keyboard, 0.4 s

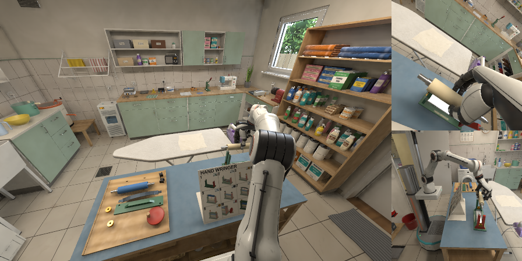R 316 579 731, 2 97 -23, -13 23 96, 37, tips 22 41 176, 34 100 178, 9 100 178, -14 60 80, -31 59 72. Base. Camera 816, 0 53 85, 100 0 0

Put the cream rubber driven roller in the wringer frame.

> d43 f30 w8 i1 x14
